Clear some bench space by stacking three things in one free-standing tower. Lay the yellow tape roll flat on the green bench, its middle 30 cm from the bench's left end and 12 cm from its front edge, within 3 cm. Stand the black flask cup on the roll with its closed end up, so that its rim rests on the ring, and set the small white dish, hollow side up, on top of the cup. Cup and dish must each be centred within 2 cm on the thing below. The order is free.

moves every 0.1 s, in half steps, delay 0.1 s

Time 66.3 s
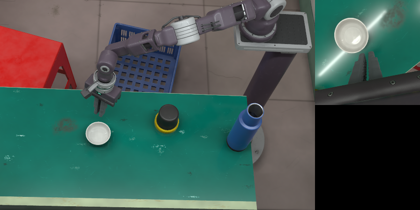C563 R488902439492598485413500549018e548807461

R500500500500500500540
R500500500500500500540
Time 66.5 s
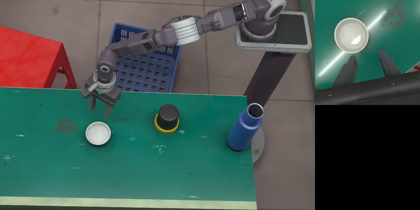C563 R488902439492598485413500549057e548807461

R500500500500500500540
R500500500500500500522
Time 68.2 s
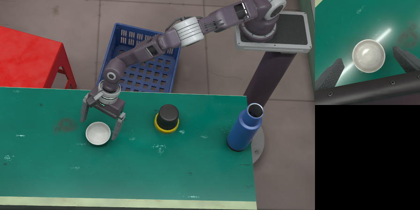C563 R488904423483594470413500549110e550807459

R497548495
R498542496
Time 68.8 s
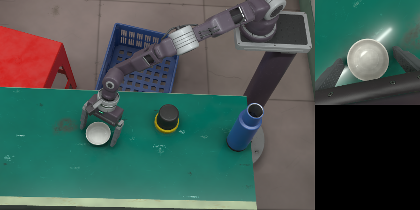C563 R487913422483594470413500549110e548815458

R500500500500500500460
R500500500500500500460
R500500500500500500460
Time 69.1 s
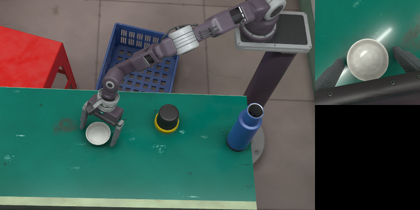C563 R487913422483594470413500549110e548815458

R500500500500500500460
R500500500500500500490
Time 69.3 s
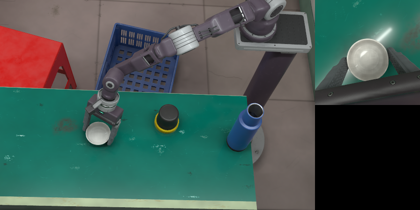C563 R487913423483594470413500549083e548815458

R500500500500500500490
R501496498500500500490
R503474500
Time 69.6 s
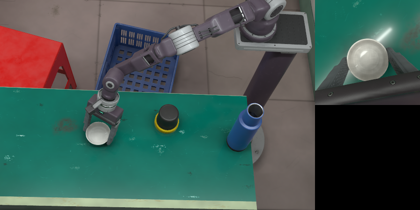C563 R487913422483594470413500549083e548815458

R507452501
R513446503e510444503
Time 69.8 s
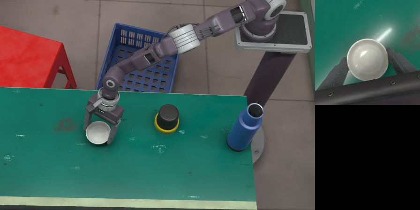C563 R487910422483594470413500549083e549813458

R516452505
R512472504
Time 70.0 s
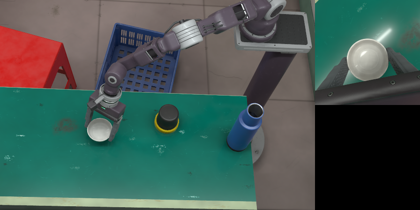C563 R489904423483594470413500549083e550807458

hold
hold
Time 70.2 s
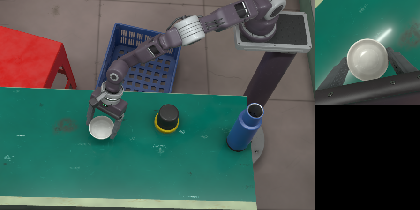C563 R490902423483594470413500549083e551803459

R500500500
hold
R510494503
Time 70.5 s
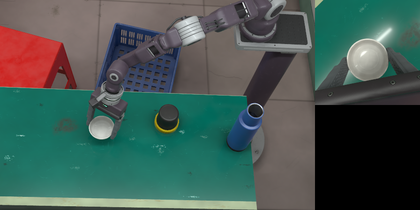C563 R490902423483594470413500549083e551803459

R529488508
R557478515
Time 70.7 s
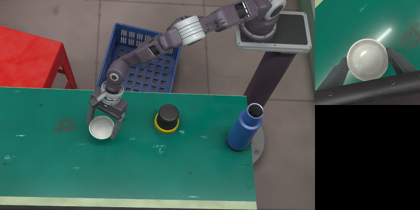C563 R491902423483594470413500549083e551802459

R585470522
R599464527
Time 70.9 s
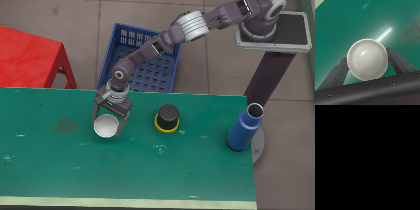C563 R496900425483594470413500549083e553795459

R599466527
R601466525
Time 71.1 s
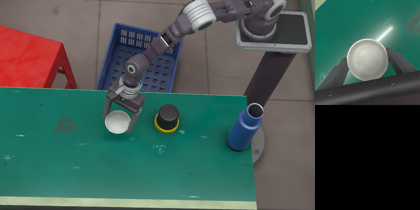C563 R506896427482594470413499549083e556785463

R610466530
R620466536
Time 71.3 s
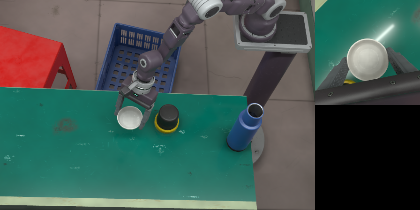C563 R518891430483594469413500549083e564774465

R622466534
R613474529
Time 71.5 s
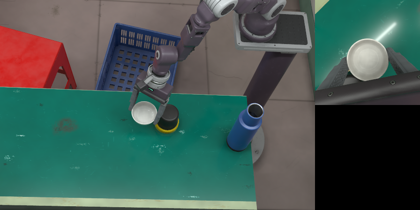C563 R531887434482593469413500549083e575768460

R583504521
R548534513e515522463
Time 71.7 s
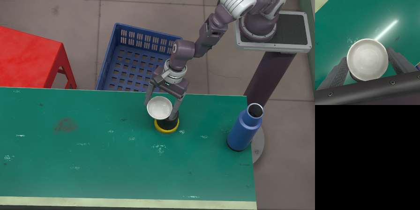C563 R539885436482594469413500549083e579766458

R521540506e490530474
R506528502e487522484
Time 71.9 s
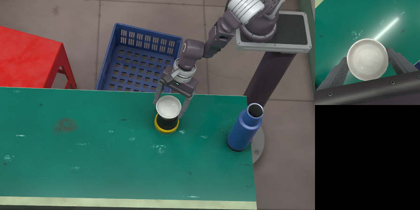C563 R546889438483594470413500549083e581769453

R500514500e492512494
hold
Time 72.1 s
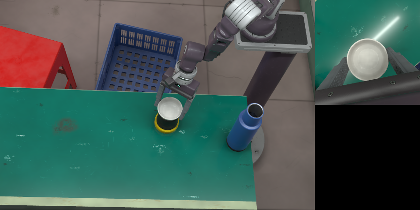C563 R546891438483594470413500549083e580770452

hold
R500500500
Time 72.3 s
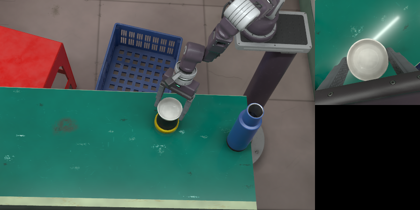C563 R546892438483594470413500549083e580770452

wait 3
R500500500500500500527
hold
hold
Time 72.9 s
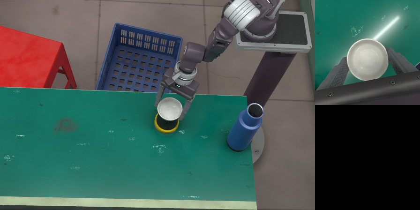C563 R546892438483594470413500549083e580770452

hold
hold
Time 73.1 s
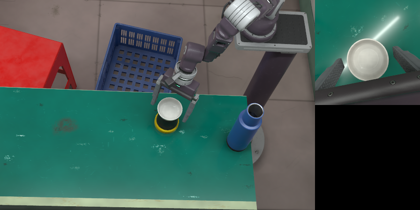C563 R546892438483594470413500549110e580770452

R500488500
R502472501e502470532
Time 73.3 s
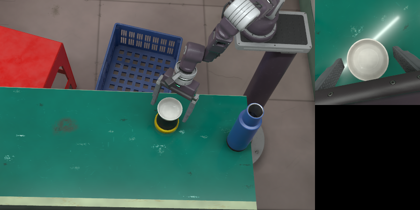C563 R546891438483594470413500549110e580770452

R503452505
R503438505
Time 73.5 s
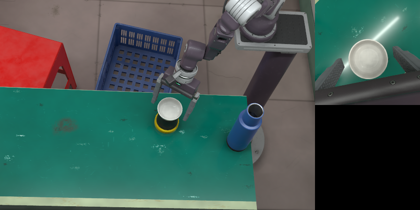C563 R546886439483594470413500549110e581765458

R503428505
R503422503
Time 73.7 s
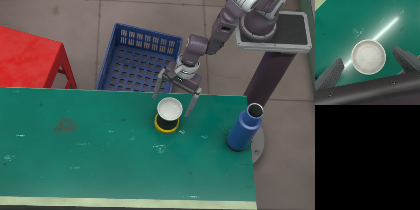C563 R547881439483594470413500549110e582762461

R500432500
R498452499
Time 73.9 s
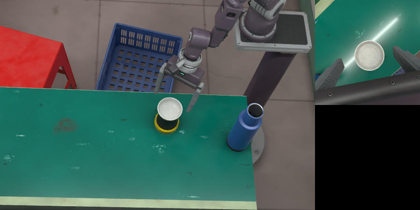C563 R547871439483594470413500549110e585753474

R498476499
R500492500
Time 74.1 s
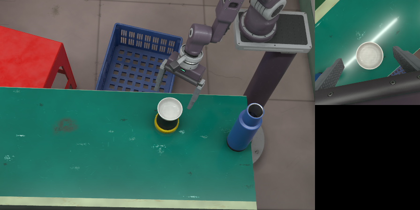C563 R547868439483594470413500549110e585751478

R500500500
hold
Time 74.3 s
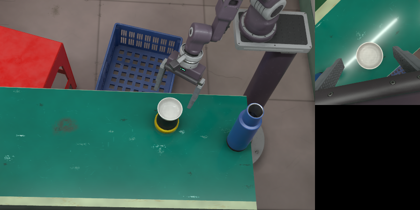C563 R547868439483594470413500549110e585751479

hold
hold
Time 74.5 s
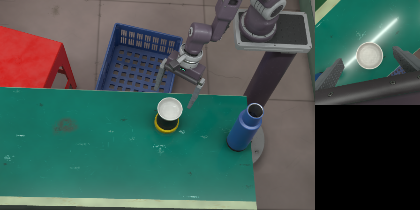C563 R547868439483594470413500549110e585751479

hold
hold
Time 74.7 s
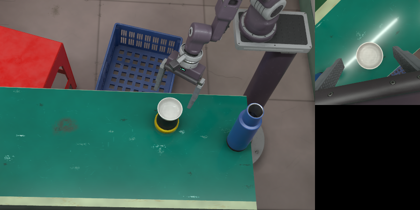C563 R547868439483594470413500549110e585751479

hold
hold
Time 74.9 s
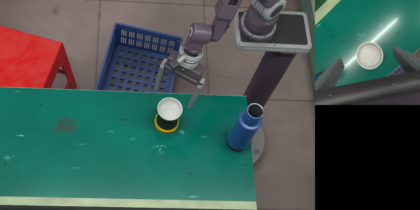C563 R547868439483594470413500549110e584751479

hold
hold
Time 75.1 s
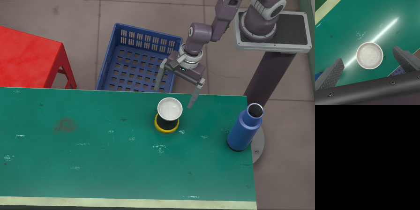C563 R547868439483594470413500549110e584751479

done
